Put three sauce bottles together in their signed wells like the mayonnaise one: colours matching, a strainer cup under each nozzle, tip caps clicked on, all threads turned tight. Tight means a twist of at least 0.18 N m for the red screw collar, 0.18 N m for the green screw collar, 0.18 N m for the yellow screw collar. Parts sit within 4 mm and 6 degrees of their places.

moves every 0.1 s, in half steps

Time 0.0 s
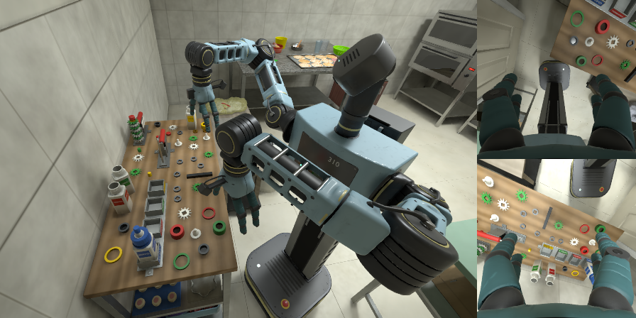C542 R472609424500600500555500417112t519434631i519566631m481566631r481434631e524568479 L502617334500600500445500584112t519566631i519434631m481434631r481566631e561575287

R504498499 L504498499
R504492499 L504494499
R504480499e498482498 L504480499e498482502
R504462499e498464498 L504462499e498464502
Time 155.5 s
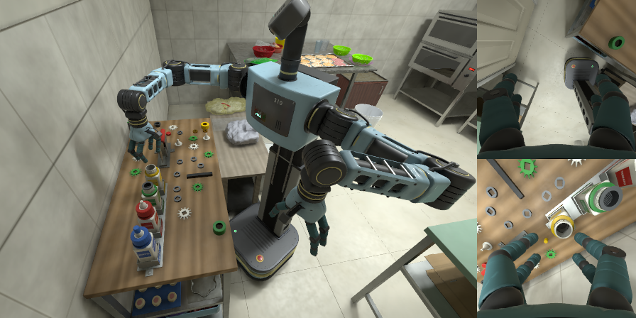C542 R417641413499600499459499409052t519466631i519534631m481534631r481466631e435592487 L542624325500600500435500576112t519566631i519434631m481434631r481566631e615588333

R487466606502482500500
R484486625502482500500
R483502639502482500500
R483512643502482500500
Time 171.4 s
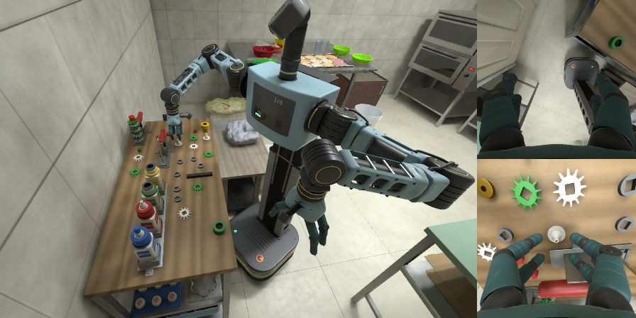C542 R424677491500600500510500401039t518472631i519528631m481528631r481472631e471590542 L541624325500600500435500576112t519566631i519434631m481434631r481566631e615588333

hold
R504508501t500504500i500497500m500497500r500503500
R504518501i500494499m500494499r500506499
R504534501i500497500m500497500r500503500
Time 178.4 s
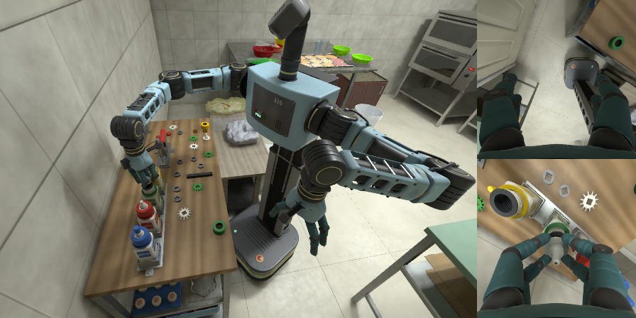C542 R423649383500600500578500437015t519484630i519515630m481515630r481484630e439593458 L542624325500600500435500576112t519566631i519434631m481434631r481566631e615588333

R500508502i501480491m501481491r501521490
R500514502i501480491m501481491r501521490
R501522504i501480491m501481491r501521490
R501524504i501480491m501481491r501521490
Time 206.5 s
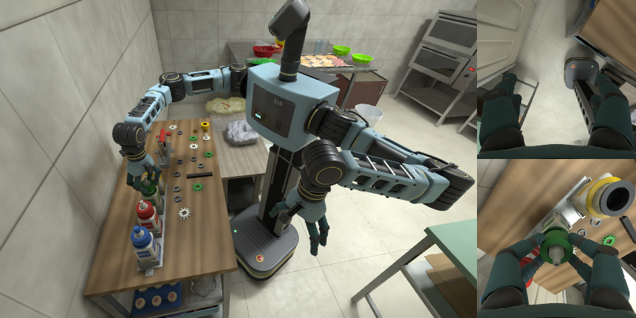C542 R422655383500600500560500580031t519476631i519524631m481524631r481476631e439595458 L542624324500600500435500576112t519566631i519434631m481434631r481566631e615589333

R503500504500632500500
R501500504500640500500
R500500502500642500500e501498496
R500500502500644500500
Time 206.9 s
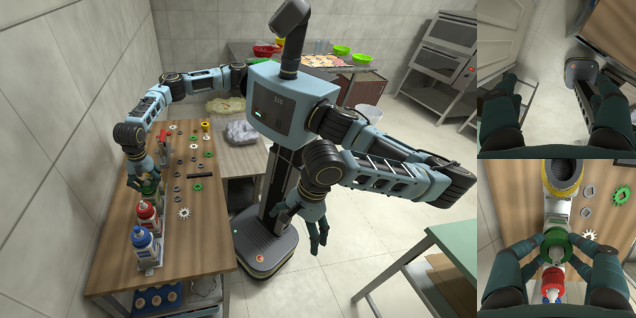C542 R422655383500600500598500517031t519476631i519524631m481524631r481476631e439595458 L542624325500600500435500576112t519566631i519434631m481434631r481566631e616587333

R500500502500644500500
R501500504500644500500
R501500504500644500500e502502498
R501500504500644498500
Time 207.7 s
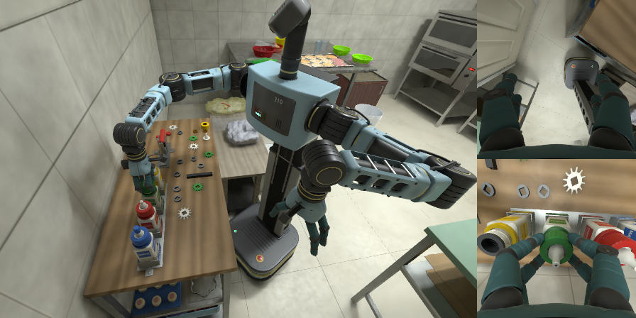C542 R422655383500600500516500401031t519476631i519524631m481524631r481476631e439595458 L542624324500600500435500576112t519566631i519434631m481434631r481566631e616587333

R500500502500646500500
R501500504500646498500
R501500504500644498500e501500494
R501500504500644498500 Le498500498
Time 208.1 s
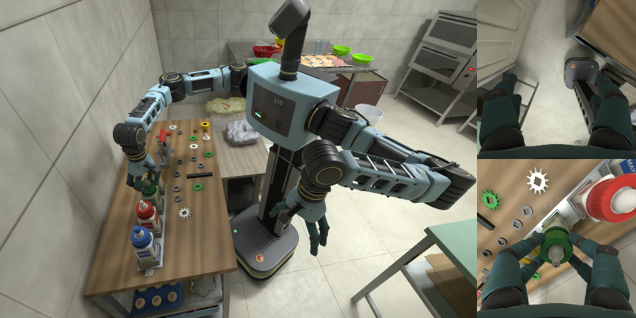C542 R422655383500600500440500420031t519476631i519524631m481524631r481476631e439595458 L542624324500600500435500576112t519566631i519434631m481434631r481566631e615588333

R501500504500644500500e501498494
R501500504500644500500
R501500504500644500500
R501500504500644500500e501502494
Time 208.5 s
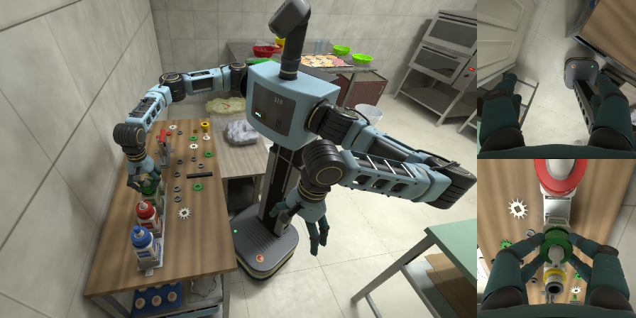C542 R422655383500600500401500486031t519476631i519524631m481524631r481476631e439595458 L542624324500600500435500576112t519566631i519434631m481434631r481566631e616588333

R501500504500644500500
R501500504500644500500e501500494
R502500502500644500500
R502500502500642500500e501498496
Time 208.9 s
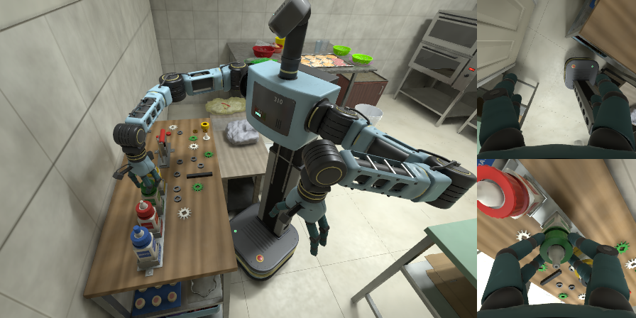C542 R422655383500600500421500561031t519476631i519524631m481524631r481476631e439595458 L542624325500600500435500576112t519566631i519434631m481434631r481566631e616587333

R502500502500622500500
R501500504500598500500
R501500504500564500500
hold
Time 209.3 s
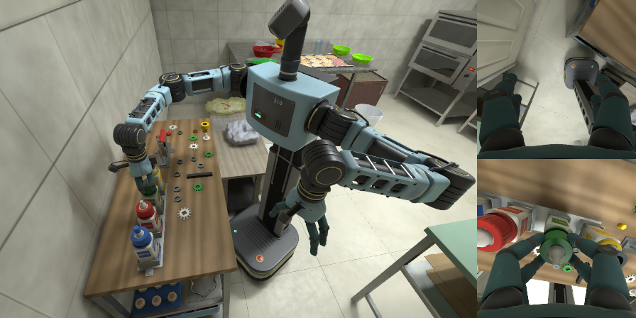C542 R422655383500600500459500591030t519476631i519522631m481524631r481477631e439595458 L542624324500600500435500576112t519566631i519434631m481434631r481566631e615588333

Ri501488496m501485495r501512496
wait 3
R501500504500504500500t500505499i500494498m500492498r500506498
Rt499500500i500500501m500500501r500500501
Rt500498500i500502500m500502500r500498500
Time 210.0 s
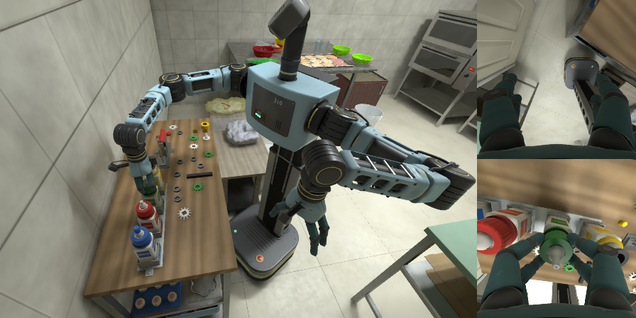C542 R422655383500600500461500592031t519475631i519523631m481525631r481476630e439595458 L542624324500600500435500576112t519566631i519434631m481434631r481566631e615588333

Rt500496500i500504500m500504500r500496500
Rt500494500i500507500m500506500r500494500
R500498502498500500500t500494500i500508500m500505500r500493500
R500486502498494500500t500496500r500495500
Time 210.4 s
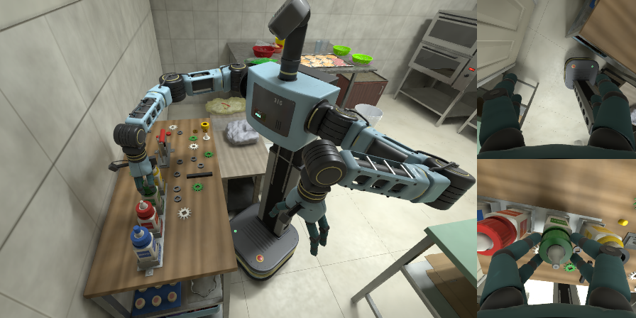C542 R422656383500600500463500593041t519470631i519528631m481529631r481471631e439595458 L542624325500600500435500576112t519566631i519434631m481434631r481566631e615588333

R500470502500486500500t500499500i500503500r500498500
R501442504500474500500
R501416504500464500500
R499396506500458500500e502450498
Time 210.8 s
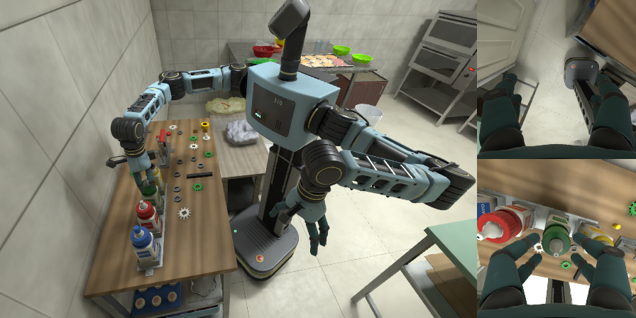C542 R422650383500600500455500589047t519468631i519532631m481531631r481468631e439592458 L542624325500600500435500576112t519566631i519434631m481434631r481566631e615588333

R496390513500454500500
R492404524500454500500
R484424537500452500500
R475456555500454500500
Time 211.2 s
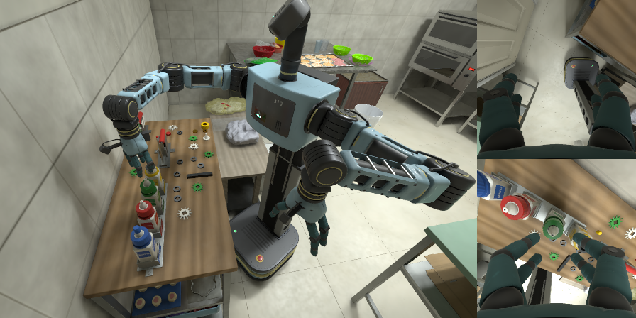C542 R421633385500600500432500573047t519468631i519532631m481531631r481468631e438585461 L542624324500600500435500576112t519566631i519434631m481434631r481566631e615589333

R464486572500454498500
R455518589500454500500
R450544603502452500500
R447560611502452500500
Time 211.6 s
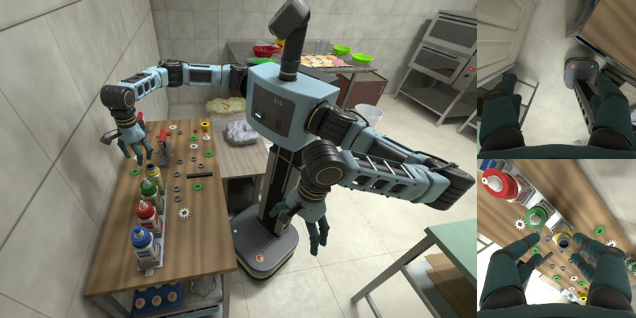C542 R415633398500600499415500553047t519468631i519532631m481531631r481468631e436586472 L542624325500600500435500576112t519566631i519434631m481434631r481566631e615589333

R445568614502454500500e492528591
R445570614500454500500e500522591
R445570614500454500500
R445572614500452500500
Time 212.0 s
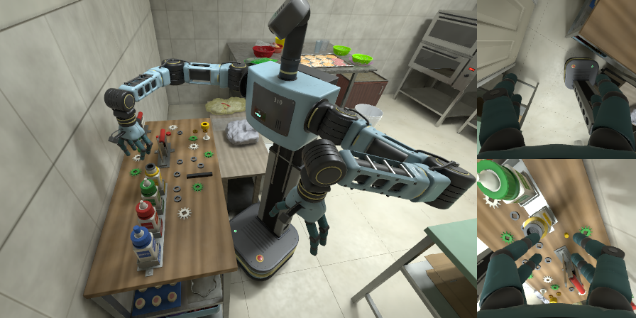C542 R406644416500600500404500529047t519468631i519532631m481531631r481468631e435590487 L542624325500600500435500576112t519566631i519434631m481434631r481566631e615588333

R445570614500452500500
R445572614500452500500
R445572614500454500500
R445572614500454502500
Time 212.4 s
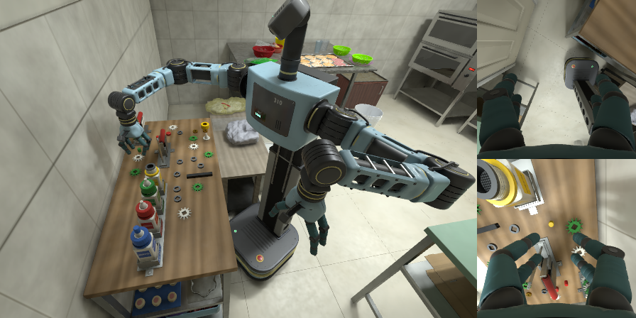C542 R397656433501600499400501503047t519468631i519532631m481531631r481468631e437594499 L542624325500600500435500576112t519566631i519434631m481434631r481566631e615588333

R445572614500454502500
R447570613500452502500
R447570613500452502500e512510532
R449566609500452502500
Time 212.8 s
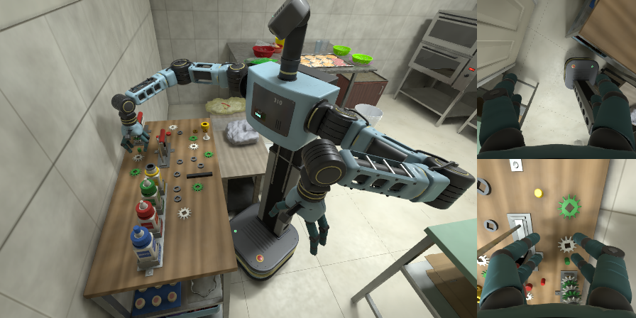C542 R389666449500600499402500481047t519468631i519532631m481531631r481468631e440597506 L542624325500600500435500576112t519566631i519434631m481434631r481566631e615588333

R452562602500452502500
R457554589500452502500
R467546573502454502500
R475532553500460502500
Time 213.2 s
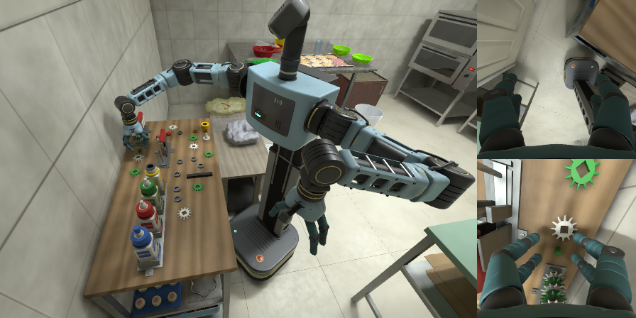C542 R381677466500600499412500453047t519468631i519532631m481531631r481468631e441599508 L541624325500600500435500576112t519566631i519434631m481434631r481566631e615588333

R484520535500468500500
R493510519500480500500
R497504509
hold
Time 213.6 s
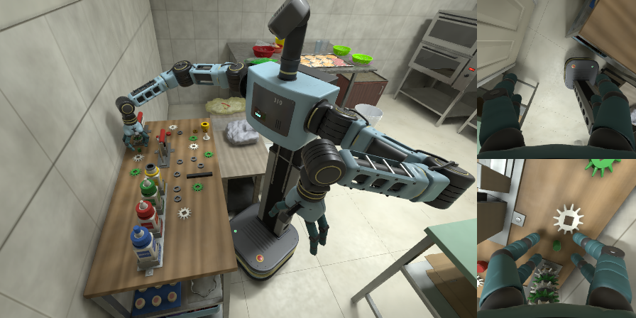C542 R378680471501600499419500441047t519468631i519532631m481531631r481468631e441600508 L541624325500600500435500576112t519566631i519434631m481434631r481566631e615588333

hold
R502498502
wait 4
R504498497
hold
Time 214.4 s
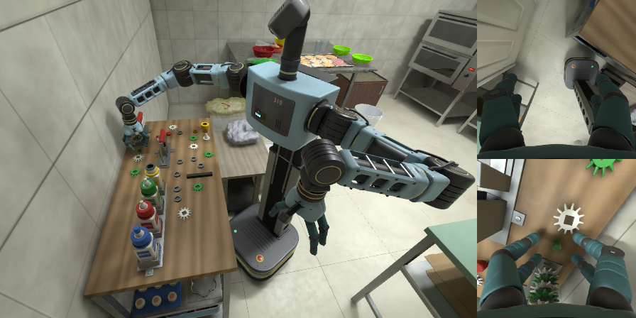C542 R378680471500600500419500441047t519468631i519532631m481531631r481468631e441600508 L541624325500600500435500576112t519566631i519434631m481434631r481566631e615588333

hold
hold
hold
R502508500t500512500i500488500m500488500r500512500
R502518500500500502500
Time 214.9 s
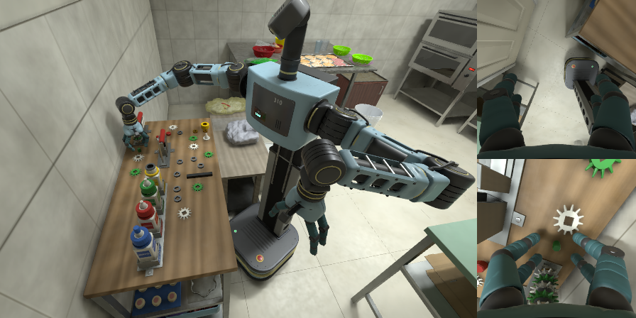C542 R378680470500600500419500441043t519471631i519530631m481530631r481470631e441601508 L541624325500600500435500576112t519566631i519434631m481434631r481566631e615588333

R502534500t500505500i500495500m500495499r500505500
R502544500t500505498i500492498m500491497r500508498
R502544502t500502500i500497500m500497500r500503500
R502536500t500506499i500491498m500490498r500509498
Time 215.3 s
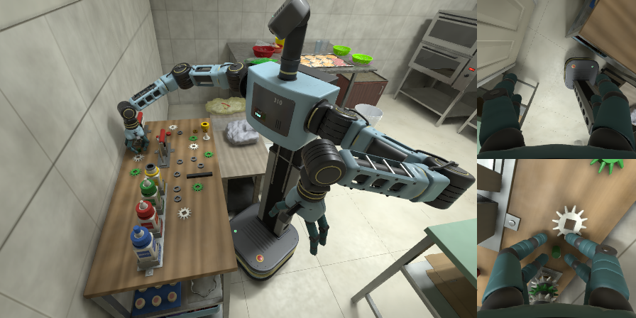C542 R378686470500600500419500441024t519480630i519520630m481519630r481480630e440603506 L541624325500600500435500576112t519566631i519434631m481434631r481566631e615588333

R502524502t500510497i500484495m500484495r500515495
Rt500499501i500501501m500501501r500499501
Rm500506502
Ri500510503m500507502r500494502
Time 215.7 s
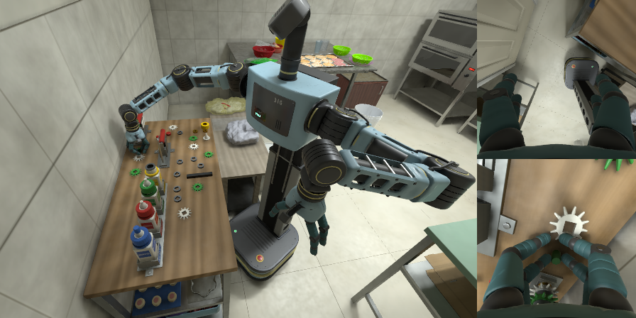C542 R378689470499600500419499441013t519482631i519512629m481516630r481483630e440604505 L542624325500600500435500576112t519566631i519434631m481434631r481566631e615588333

Ri500510503r500497501
Ri500510503m500501500
Ri500510503
Ri500511504
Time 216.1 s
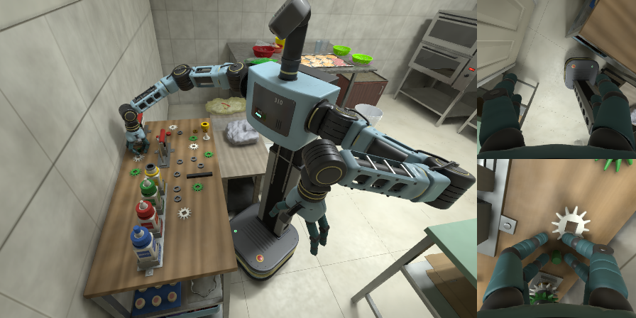C542 R379689470499600499419499441020t519480631i519516629m481520631r481480631e440604505 L542624325500600500435500576112t519566631i519434631m481434631r481566631e615588333

Rt500506500i500500502m500495500r500505500
R502506502502498500500i500498501
Rt500506500i500497501m500495500r500505500
Rt500505500i500497501m500495500r500505500
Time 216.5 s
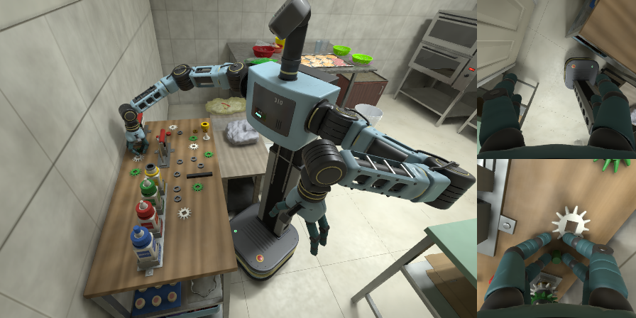C542 R378689470499600499420499441014t519486631i519516630m481516631r481484631e440604505 L542624325500600500435500576112t519566631i519434631m481434631r481566631e615588333

R503506504i500497501m500495500r500505500
Ri500498501m500500499r500500499
R503498504502496498500t500502498i500500501m500496498r500504498
R502486502502492498500t500505497i500496498m500491496r500509496
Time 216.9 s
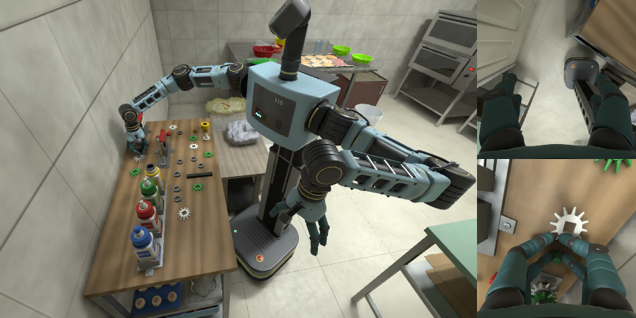C542 R379689470499600500420499440005t519489631i519510630m481515631r481485631e440604505 L542624325500600500435500576112t519566631i519434631m481434631r481566631e615588333

R504458497502482500500t500506497i500495498m500489496r500511496
R508422490500472500500
R519396472500464500500
R533384449500460500500t500501500i500498499
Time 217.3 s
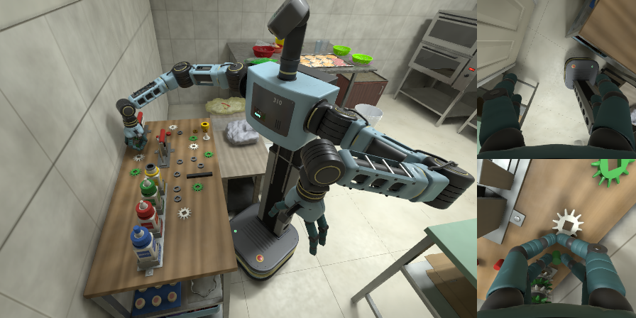C542 R379682469500600500426500432000t519494629i519508629m481514631r481486631e441601508 L541624325500600500435500576112t519566631i519434631m481434631r481566631e615588333

R545392425500458500500t500498501i500503501m500495499r500505499e499464506
R556408404500456500500
R565426389500456500500t500499500i500501500m500493498r500507498
R572438379500456498500t500502499i500497498m500490496r500510496
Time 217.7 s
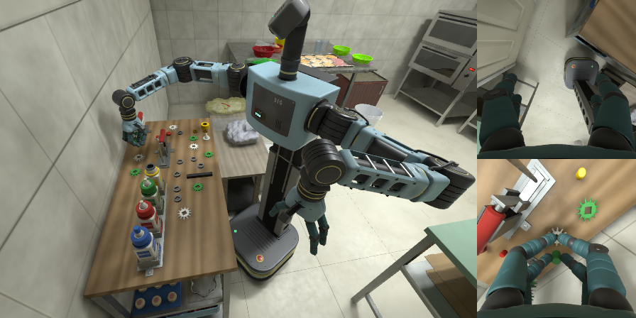C542 R387664455499600500447500415001t519492629i519510629m481514631r481486631e440596509 L541624325500600500435500576112t519566631i519434631m481434631r481566631e615588333

R575444375500456498500
R575446375500458498500i500497499r500510496
R575448375500458500500e477486429
R575448377500458500500
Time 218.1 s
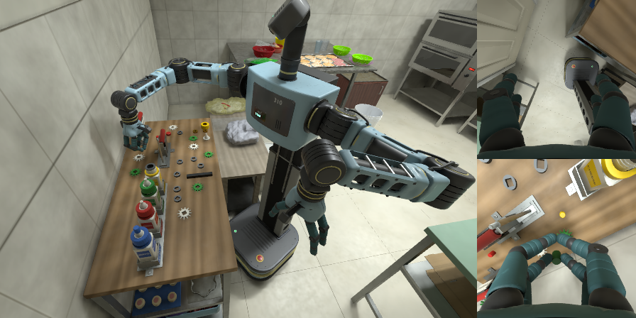C542 R398656435500600500468500405000t519494629i519508628m481514631r481486631e437594501 L542624325500600500435500576112t519566631i519434631m481434631r481566631e615588333

R575448377500456500500
R573448377500456500500
R573450377500456498500
R573450375500458498500
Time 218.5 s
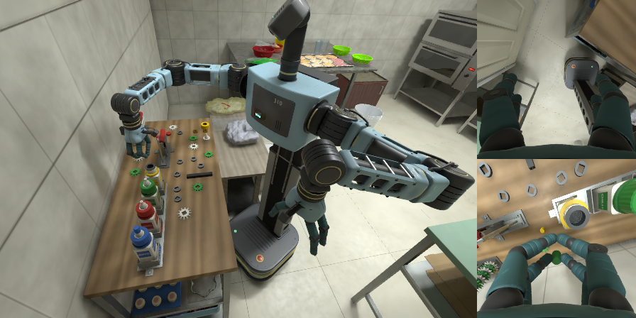C542 R410647415500600501492501400000t519494629i519508628m481514631r481486631e435592487 L542624325500600500435500576112t519566631i519434631m481434631r481566631e615589333

R573450377498458498500e503476392
R572452381498458500500
R566454392498458500500
R557462408498456500500
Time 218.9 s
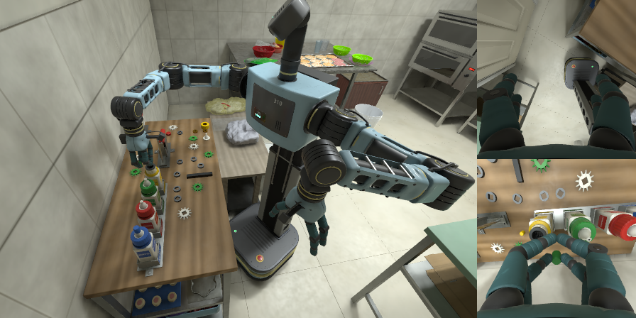C542 R421640395500600500515500401000t519494629i519508628m481514631r481486631e436588470 L542624325500600500435500576112t519566631i519434631m481434631r481566631e615589333

R544470431498460500500
R530480454498466500500
R519486472498478500500
R510492488500488500500
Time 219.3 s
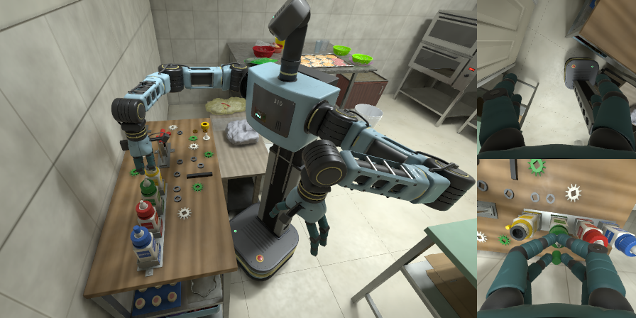C542 R426636386500600500533500406000t519494629i519508628m481514631r481486631e438587461 L542624324500600500435500576112t519566631i519434631m481434631r481566631e615589333

R504496497500494500500
hold
R500500502
hold
hold
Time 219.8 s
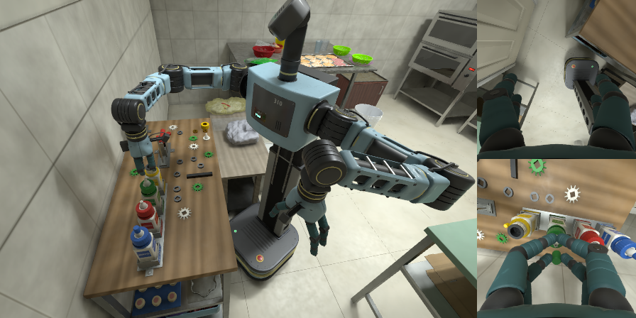C542 R427636384500600500537500407000t519494629i519508628m481514631r481486631e438587460 L542624325500600500435500576112t519566631i519434631m481434631r481566631e615589333

hold
R501498504
hold
R499498506
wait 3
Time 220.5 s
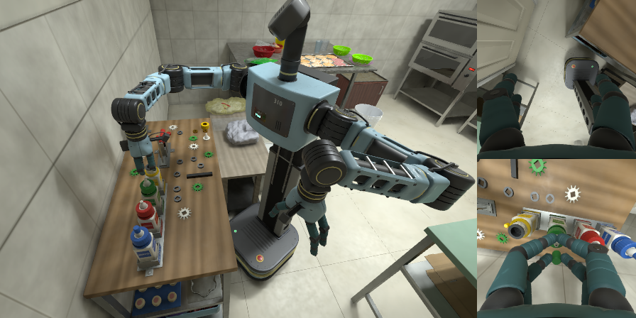C542 R427636385500600500536500407000t519494629i519508628m481514631r481486631e438587460 L542624325500600500435500576112t519566631i519434631m481434631r481566631e615589333

hold
R501500506500500498500
R503502508499500496500
R503506508
R503514506
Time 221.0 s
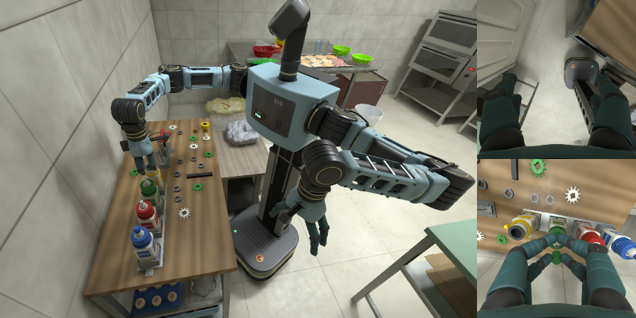C542 R427636385502600500536500407000t519494629i519508628m481514631r481486631e438587461 L542624325500600500435500576112t519566631i519434631m481434631r481566631e615589333

R503522504
R500530502
R500534502
R500536502
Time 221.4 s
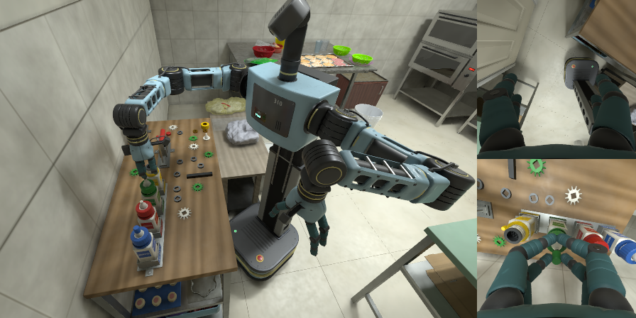C542 R427641385502600500536499407000t519494629i519508628m481514631r481486631e438589461 L542624324500600500435500576112t519566631i519434631m481434631r481566631e615589333

R501530504
R501524504
R501514504
hold
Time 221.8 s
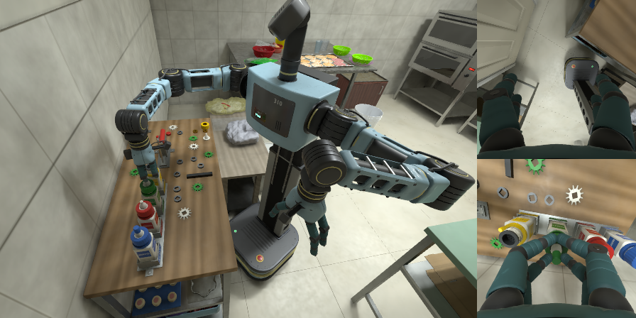C542 R427645385502600500536499407000t519494629i519508628m481514631r481486631e438591461 L542624325500600500435500576112t519566631i519434631m481434631r481566631e615589333

hold
hold
hold
R500500502500502500500t500499500i500499500m500492497r500508497
Rt500494501i500505501m500498498r500502498
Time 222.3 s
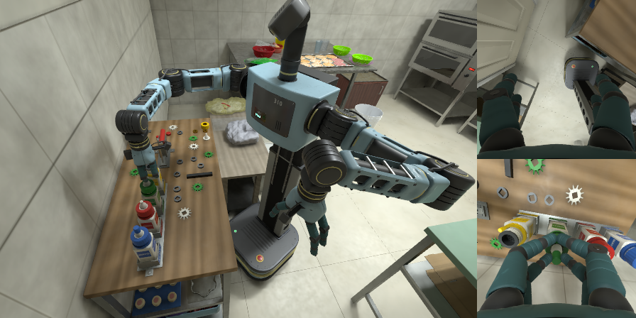C542 R427645385502600500536499407000t519493629i519508628m481514631r481486631e438592461 L542624325500600500435500576112t519566631i519434631m481434631r481566631e615589333

Rt500487502i500512502m500506500r500494500
Rt500486502i500514502m500508500r500492500
Rm500508501r500492501
R501498504i500506501r500495500
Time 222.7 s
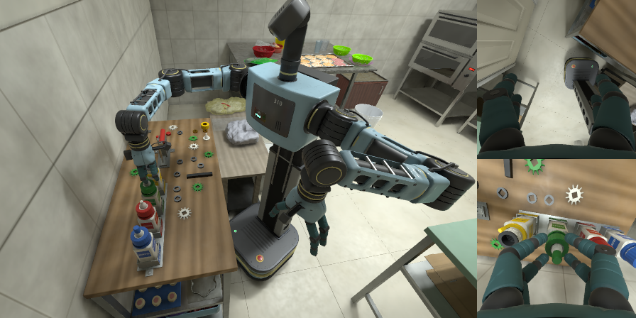C542 R427645385502600500536500407025t519479631i519521630m481521631r481479631e438592461 L542624325500600500435500576112t519566631i519434631m481434631r481566631e615589333

R501490504m500502500r500498500
R502480502500498500500
R504472497
R506470489
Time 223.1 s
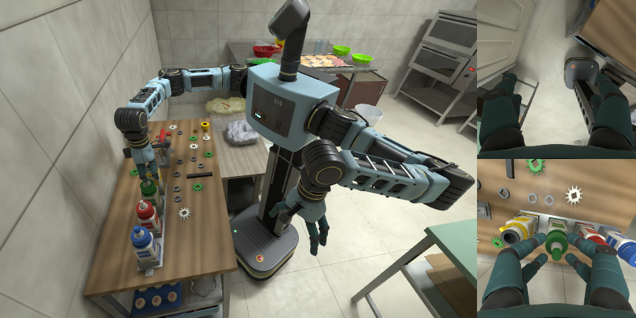C542 R427642385502600500536500407027t519478631i519522631m481522631r481478631e438591461 L542624325500600500435500576112t519566631i519434631m481434631r481566631e615589333

R508476478e511482470
R509486472
R509498474
R505506483
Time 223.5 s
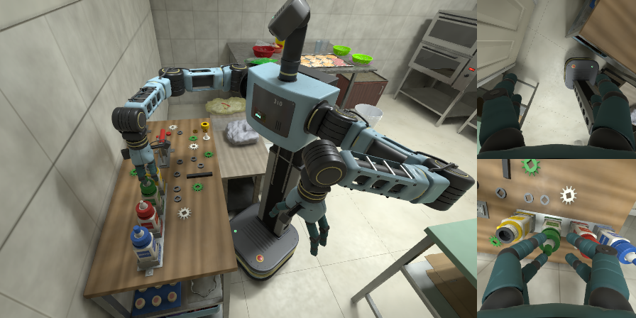C542 R429640380502600501536500407027t519478631i519522631m481522631r481478631e440589456 L542624324500600500435500576112t519566631i519434631m481434631r481566631e615589333

R503512493
R502516500
R501522504
R501526504
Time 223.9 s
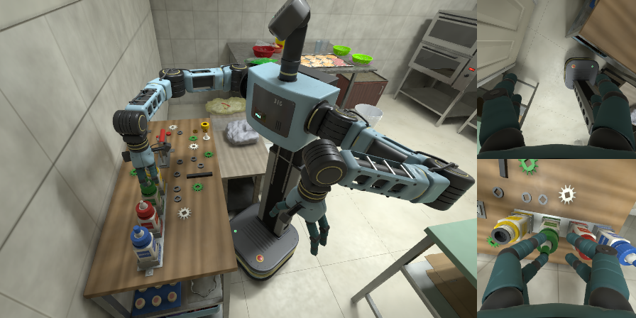C542 R429642380502600500536500407027t519478631i519522631m481522631r481479630e440589455 L542624325500600500435500576112t519566631i519434631m481434631r481566631e615589333

R500530502
R500532502r500498502
Rr500497503
R500526500r500496504
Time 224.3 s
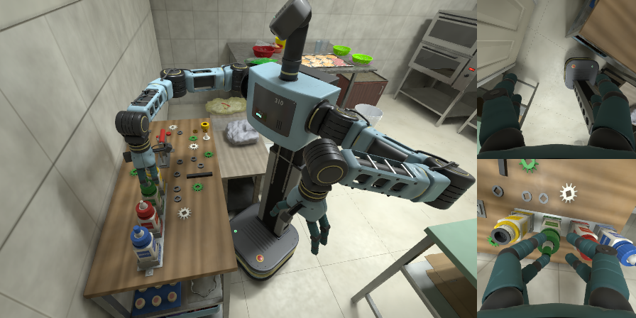C542 R429643380499600500536501407027t519478631i519522631m481522631r481482628e440590455 L542624325500600500435500576112t519566631i519434631m481434631r481566631e615589333

R500514500r500494505
R500502500r500493506
R500490500
R500482502r500494505
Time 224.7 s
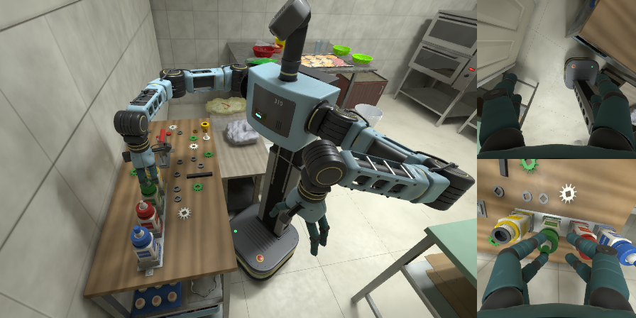C542 R429642379500600501536501407027t519478631i519522631m481522631r481478632e440590455 L542624324500600500435500576112t519566631i519434631m481434631r481566631e615589333

R501482506r500495504
R498484513
R496488523r500501499
R494496532r500504497
